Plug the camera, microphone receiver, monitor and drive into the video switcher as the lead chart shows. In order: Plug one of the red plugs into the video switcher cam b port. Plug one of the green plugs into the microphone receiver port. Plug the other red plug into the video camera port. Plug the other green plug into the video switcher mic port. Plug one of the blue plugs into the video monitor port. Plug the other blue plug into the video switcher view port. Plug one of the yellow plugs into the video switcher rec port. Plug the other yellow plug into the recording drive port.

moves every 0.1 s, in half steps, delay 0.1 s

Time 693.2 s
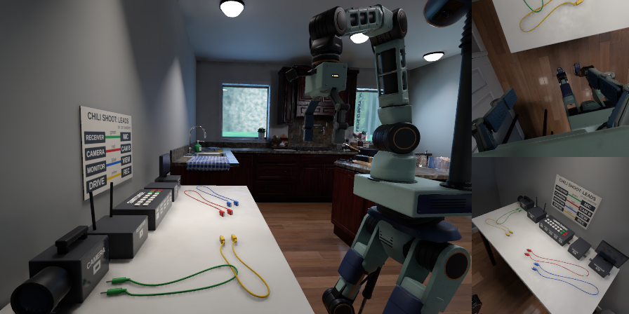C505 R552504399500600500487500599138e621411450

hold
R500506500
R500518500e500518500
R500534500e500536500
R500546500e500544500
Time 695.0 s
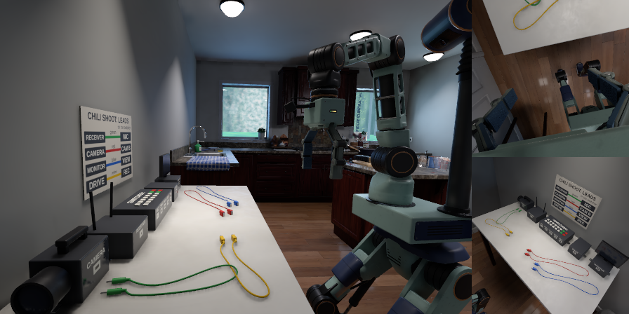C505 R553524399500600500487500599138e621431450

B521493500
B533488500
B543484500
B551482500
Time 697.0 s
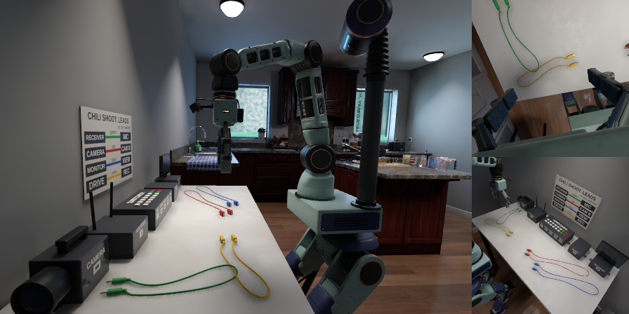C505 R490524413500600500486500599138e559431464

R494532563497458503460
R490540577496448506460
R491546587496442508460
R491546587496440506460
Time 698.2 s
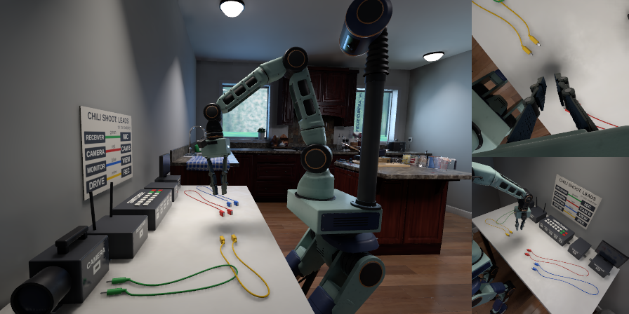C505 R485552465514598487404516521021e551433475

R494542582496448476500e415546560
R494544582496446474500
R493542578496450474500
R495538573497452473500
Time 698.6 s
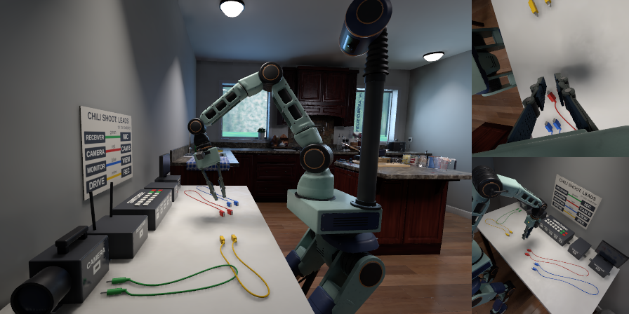C505 R484561483536593492408534481021e532443488

R496530556498462482500
R496520539498474488500
R498508520500486494500
hold
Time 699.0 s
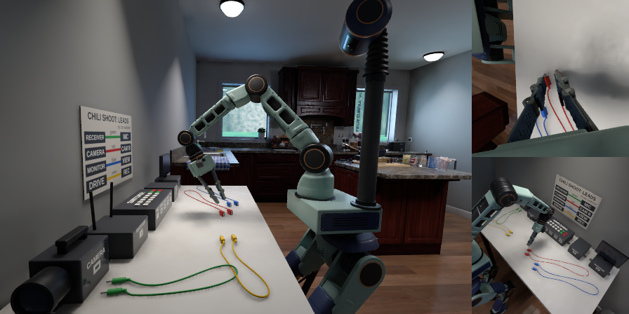C505 R483567494549587500421545459021e520454495

R500500500
hold
R500502500
R497516499500496500500
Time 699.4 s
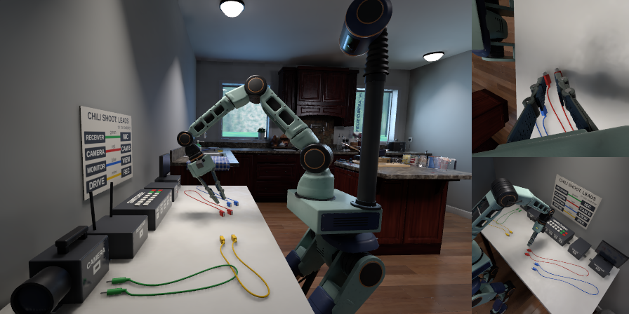C505 R483567495550587501421545458021e519454495

R494530500500492500500
R489544499500488500500
R490548501501488502500
R494542500
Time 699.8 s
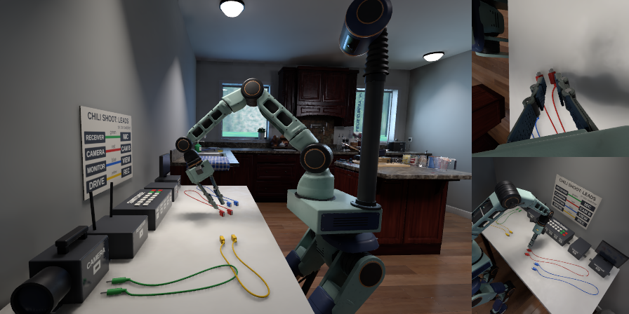C505 R481574495550587504424545453021e516457495

R498530501
R500516500
hold
hold
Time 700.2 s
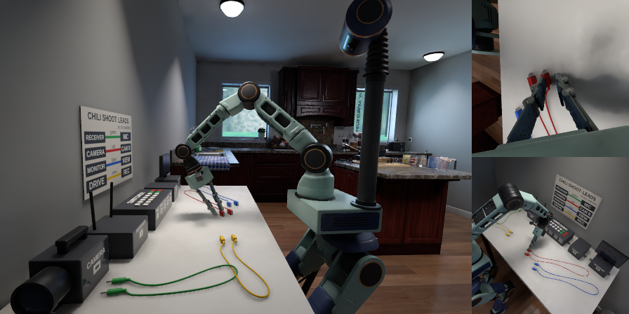C505 R481579495549587505425545452021e513461495

R507502502500500500500
R513502506
R516504509
R516506509
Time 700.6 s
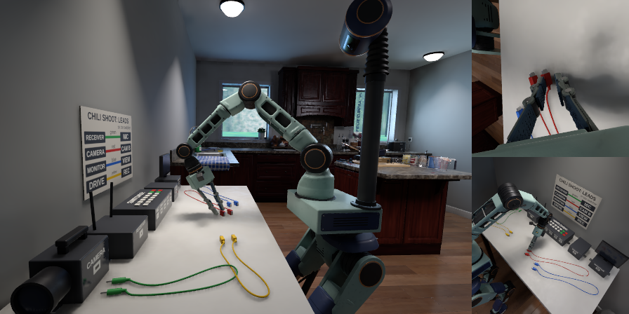C505 R482579495549587506425545452021e513460495

R513508506
R508510504
R504512501
R502512499497500503500
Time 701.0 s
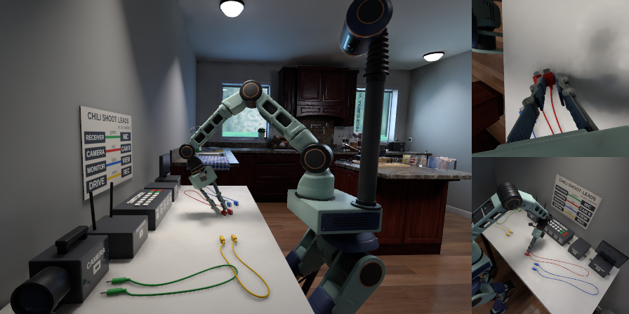C505 R485579497549587506425546452022e515459496

R502512499489498516500
R502512499480498530500
R505508503476500535500
R508502504476500535500
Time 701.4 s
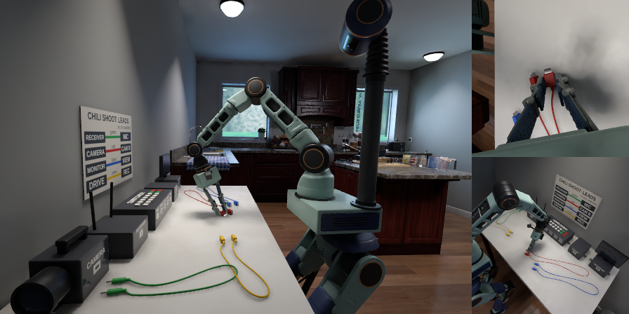C505 R485581497537593498420531448021e520455499

R508502506476500535500
R506504506477500533500
R504506505486502522500
R503508501
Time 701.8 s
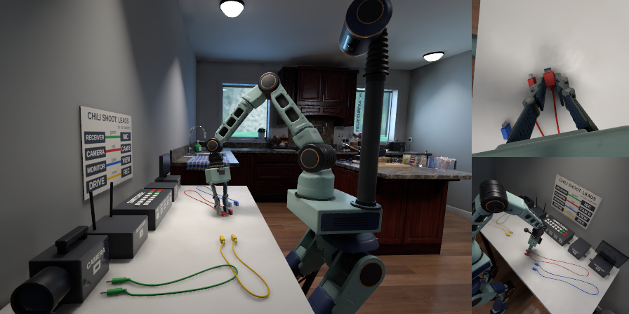C505 R487582498513598483416502446021e535448506

R499508498
hold
hold
R500504500500500500490
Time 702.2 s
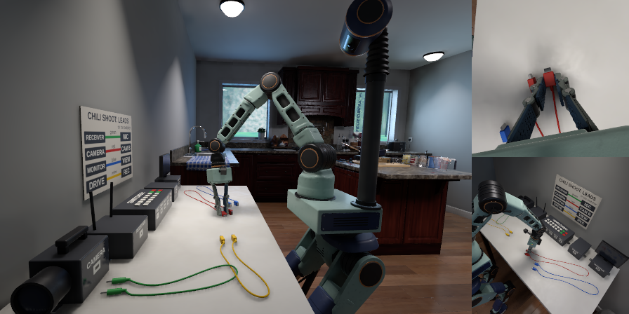C505 R487582498511598482416500446021e537448507

R500504500500500500490
R500504500499500498490
hold
R500502500500500500500
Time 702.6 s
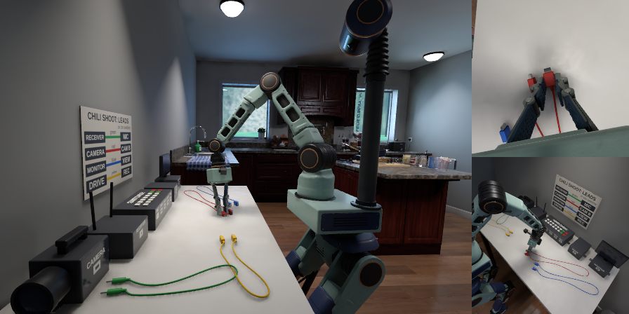C505 R487582498512598482416500446020e537448507

hold
hold
hold
R500482500
R497460499500502500500
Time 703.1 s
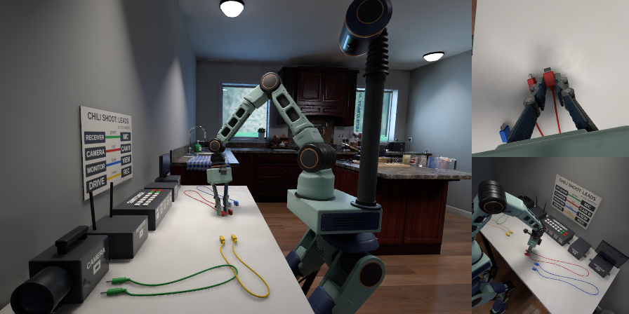C505 R487582498511598482416500446020e537448507

R491440497497516499500
R481436494496530499500
R470454493496546499500
R465478491495556497500
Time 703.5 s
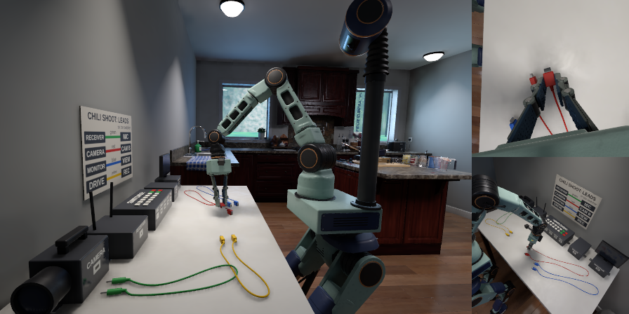C505 R485571498509597479410499456020e542443503

R461490490493560498500
R461490490494562500500
R461490490494562502500
R461492490494562502500
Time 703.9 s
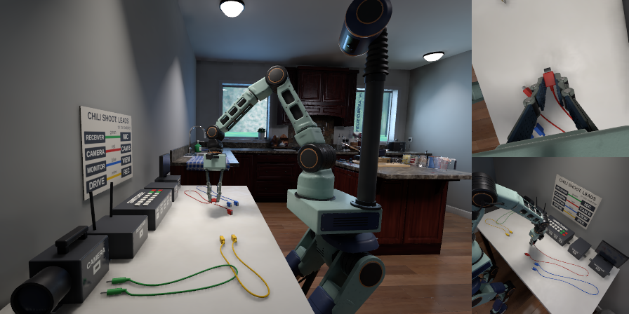C505 R477567496500596473400499499020e542442501

R461494492495560504500
R461494490495560504500
R461496490495562504500
R461498492497562503500
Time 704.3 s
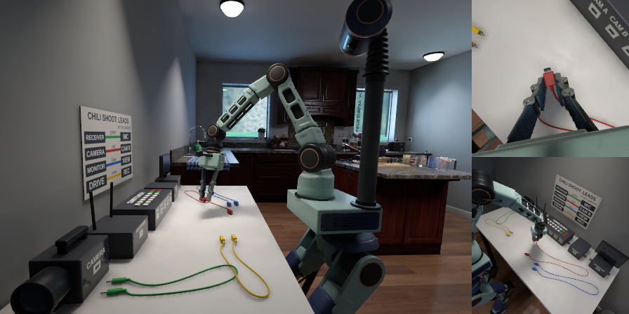C505 R468566493485595473410499544020e543441498

R461500492497562505500
R461500490497560505500
R461502492498562507500
R461504492498560507500
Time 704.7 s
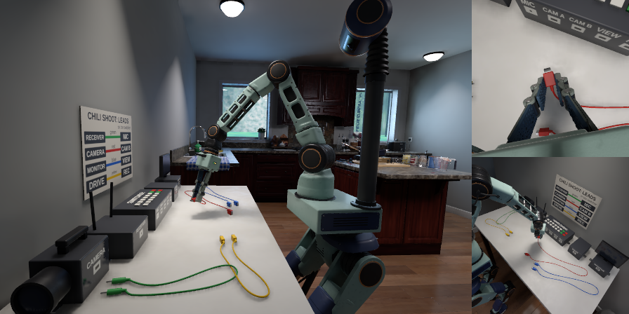C505 R459566491472594481440498580020e542439492

R463502491498558507500
R468502492499554504500
R475502494499544503500
R482502496499530503500
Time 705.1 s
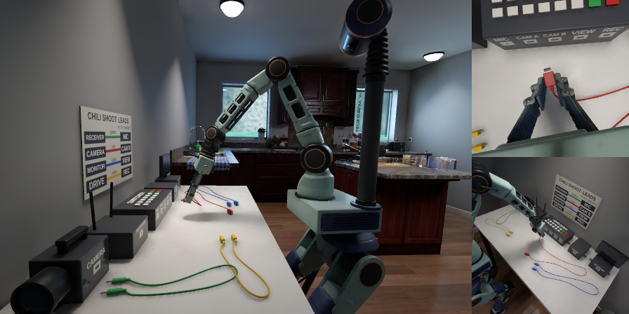C505 R452566490462592494479498598020e539439483

R491502499499514503500
hold
hold
hold
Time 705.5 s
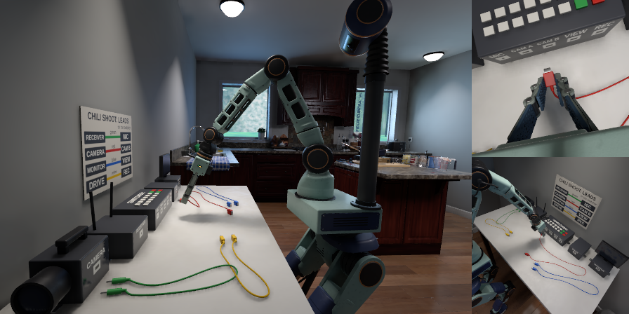C505 R449567489460592499493498600020e537439479

hold
hold
R502500499
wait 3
R488514508
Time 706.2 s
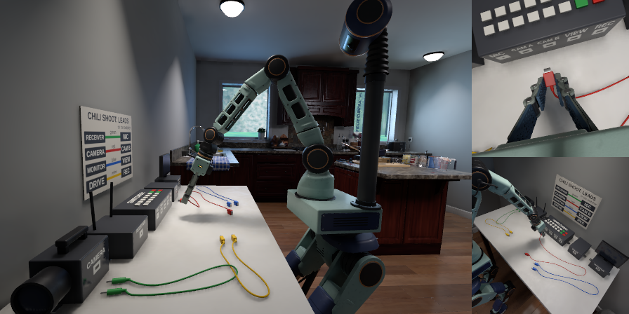C505 R449567489460592499493498600020e537439479

R475526515
R463532515
R456528513498502501500
R458520506
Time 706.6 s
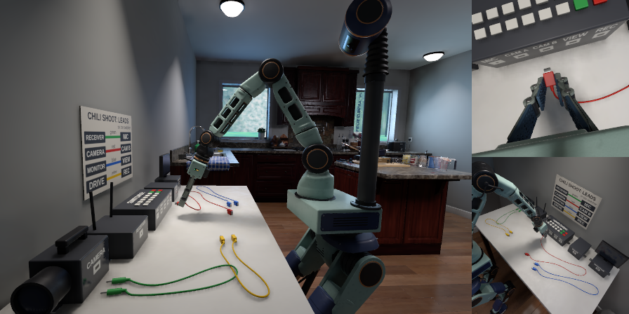C505 R445571491461592499493498600020e531442481

R466510501
R483502499
hold
hold
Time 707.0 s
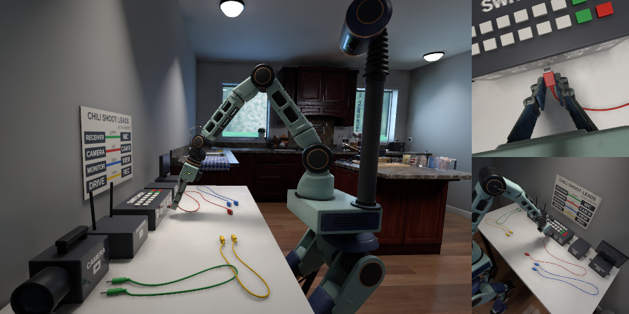C505 R437574492461592498493499600020e525446482

hold
hold
R496500499
R492498501500498500500
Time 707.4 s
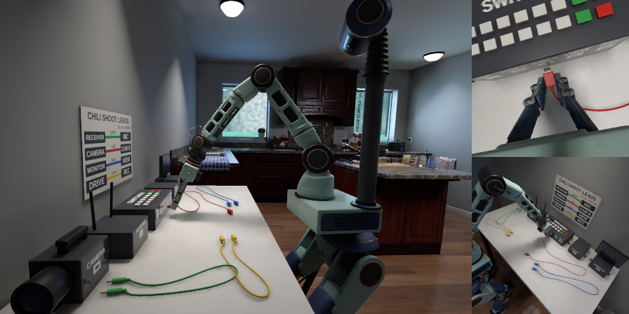C505 R437574492460592498493499600020e525446482

R489498499
R487498500
R487500500
R487500500
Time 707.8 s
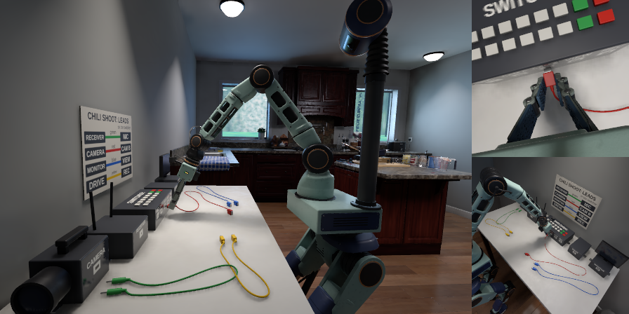C505 R435574492460592498493499600020e524447482

R487500498
R485502499
R480502498
R478502499
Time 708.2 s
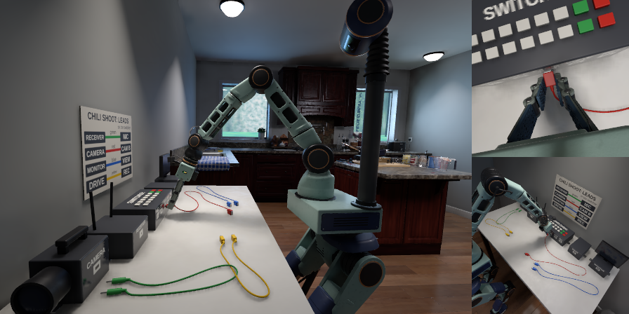C505 R434574492461592498493499600020e523448482

R476502498
R476502498
R474502498
R470502498
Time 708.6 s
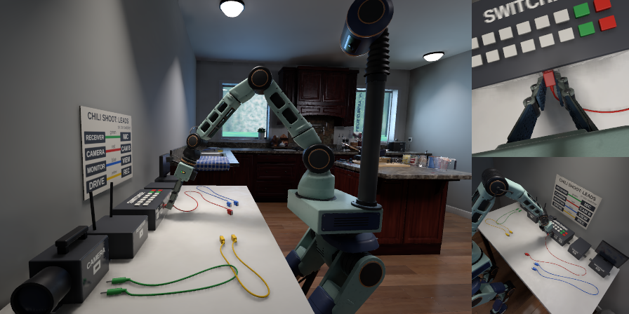C505 R433574492462592498493499600020e521449481

R496502499501500502500
hold
hold
R496502499
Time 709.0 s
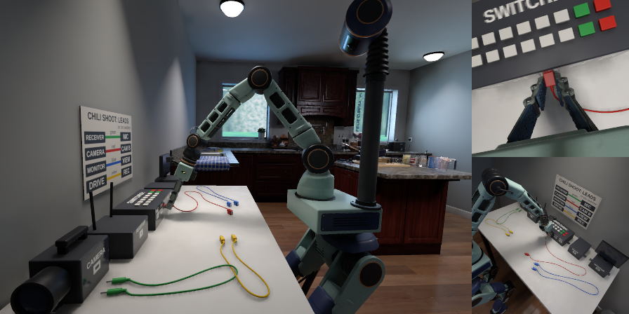C505 R433574492461592498493499600020e522448481

hold
hold
R500500500499498503500
R504500501
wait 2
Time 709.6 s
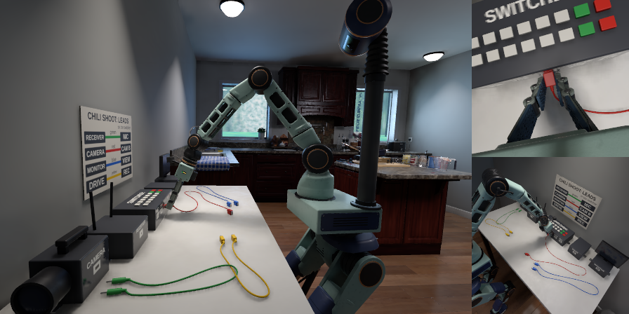C505 R433574492460592497492500600020e523448483

R504500499500500500519
R502500499
hold
hold
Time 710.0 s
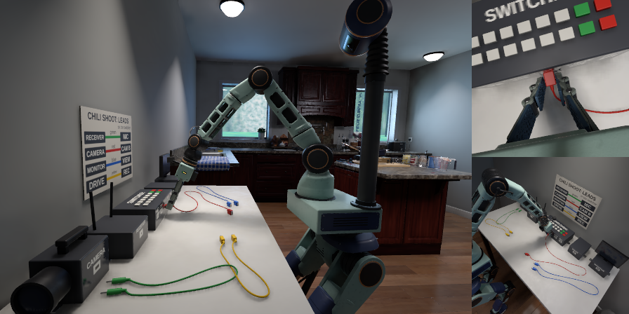C505 R433574492460592497492499600029e523448482

hold
hold
hold
R508482499
R518460496499500498491
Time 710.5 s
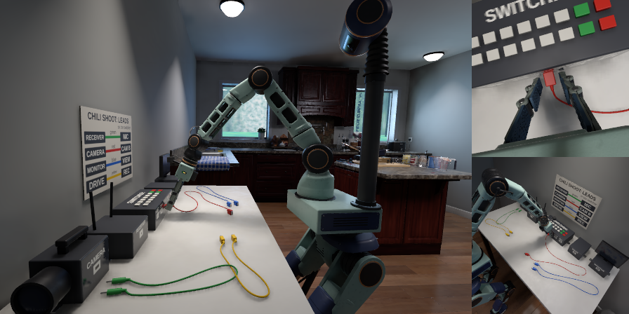C505 R433574492460592497492500600039e523448483

R522446478
R520448453501498497500
R513464424503496495500
R504484404500496494500
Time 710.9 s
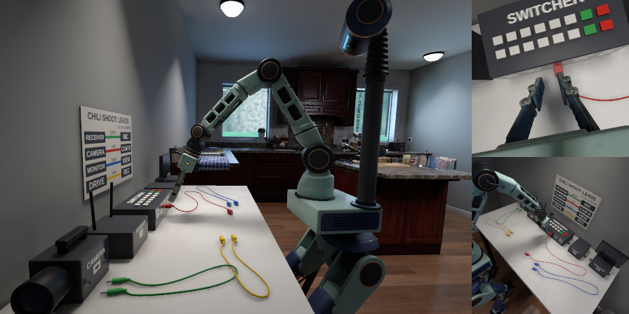C505 R437563485461592497491499600030e530442478

R495498398500498494500
R494498394501496496500
R498496393501496496500
R499498397500496494500
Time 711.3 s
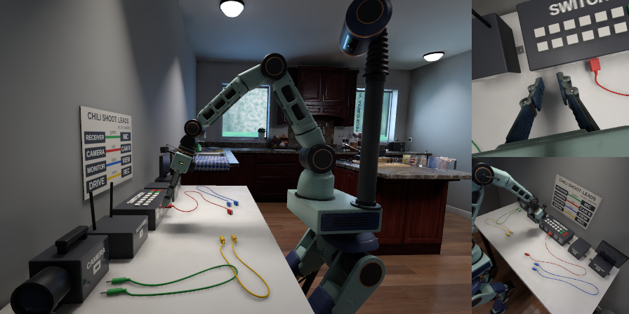C505 R437562462465594497489499599030e531441466

R497500396500496494500
R496504394501496496500
R497506396501496496500
R497508396499496496500
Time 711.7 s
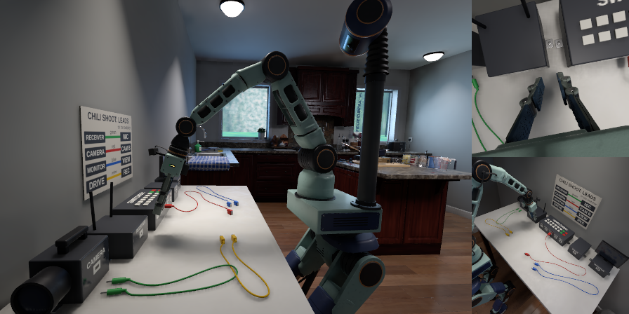C505 R436562440469595497486499599030e529443456

R497510396499496496500
R499512397500496494500
R499514397500496494500
R496516394501494496500
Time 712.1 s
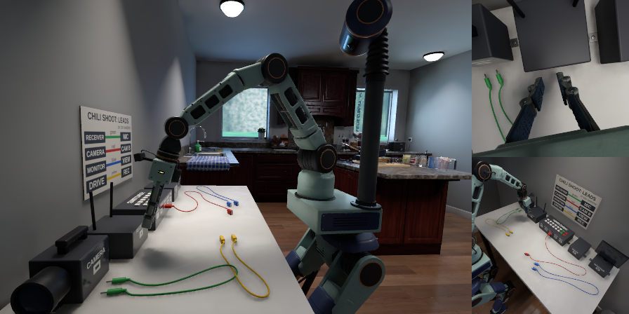C505 R436564418474596496483499599030e525448445

R497518396501494496500
R497518398499496496500
R497518402499496496500
R497516410
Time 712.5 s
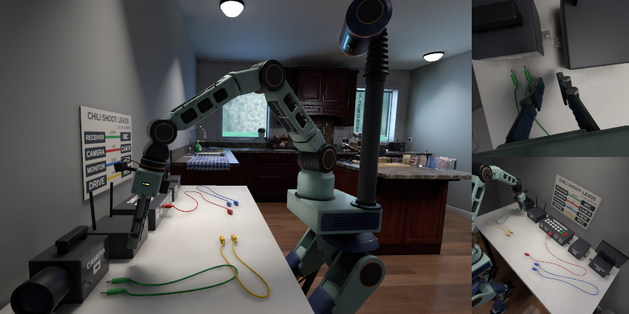C505 R435568395477597496480500598030e521456434

R497514429499498498500
R499508452499498498500
R499504477
hold
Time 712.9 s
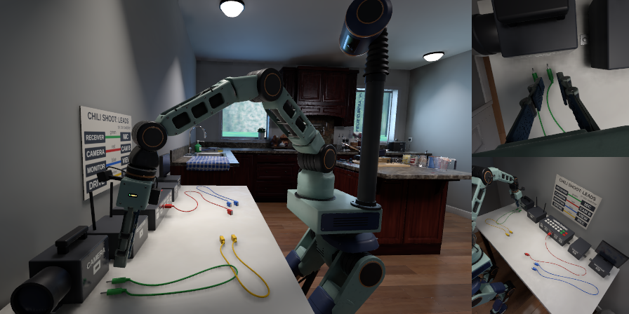C505 R435570382479598496479499598030e518464426

hold
hold
R500500500
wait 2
R498498501
hold
